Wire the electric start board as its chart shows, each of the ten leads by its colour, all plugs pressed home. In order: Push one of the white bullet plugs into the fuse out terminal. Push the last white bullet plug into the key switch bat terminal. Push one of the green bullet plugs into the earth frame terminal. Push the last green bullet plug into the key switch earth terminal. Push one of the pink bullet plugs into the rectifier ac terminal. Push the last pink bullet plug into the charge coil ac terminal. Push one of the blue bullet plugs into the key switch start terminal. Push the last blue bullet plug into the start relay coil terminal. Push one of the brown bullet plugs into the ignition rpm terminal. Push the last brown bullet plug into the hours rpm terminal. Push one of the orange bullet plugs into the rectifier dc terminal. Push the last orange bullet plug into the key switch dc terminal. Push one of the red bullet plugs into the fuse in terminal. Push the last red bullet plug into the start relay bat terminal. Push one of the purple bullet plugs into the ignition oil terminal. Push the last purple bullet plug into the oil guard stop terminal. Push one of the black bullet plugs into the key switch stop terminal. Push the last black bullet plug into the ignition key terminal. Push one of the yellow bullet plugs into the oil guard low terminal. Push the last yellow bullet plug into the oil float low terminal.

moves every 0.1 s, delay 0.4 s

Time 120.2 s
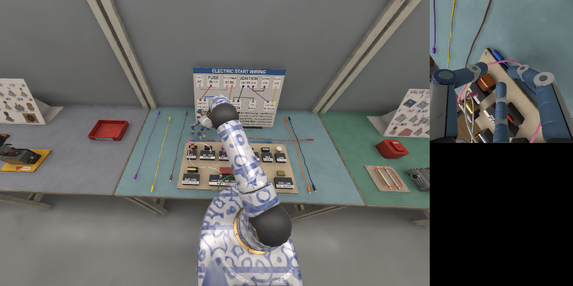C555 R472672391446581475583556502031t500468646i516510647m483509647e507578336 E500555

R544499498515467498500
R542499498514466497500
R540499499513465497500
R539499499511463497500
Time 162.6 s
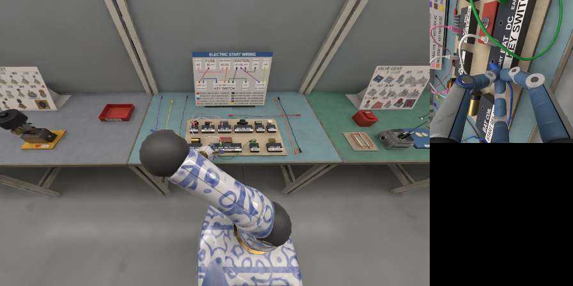C555 R493675364529566569475575439000t500491647i507501644m493502644e473559289 E500555

R501483500t500505498
R500489500t500506497
R500494500
R500498500500500500500
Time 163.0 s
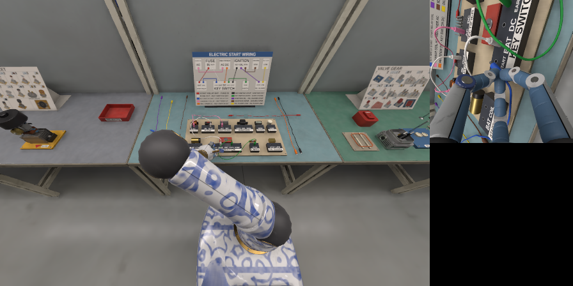C555 R493670364529566569475575439001t500490647i507501644m493501644e476554286 E500555

hold
hold
hold
hold
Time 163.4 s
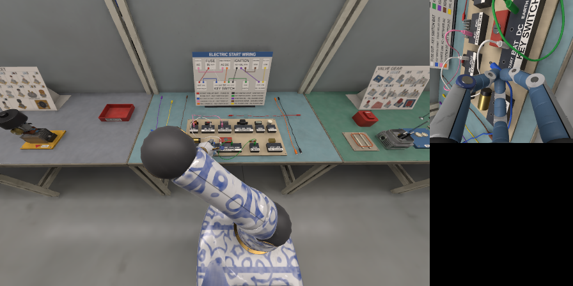C555 R493666364529566569475575439000t500491647i507501644m493502644e477551285 E500555

R500496500
R500491500
R501482500
R502476501500501502500
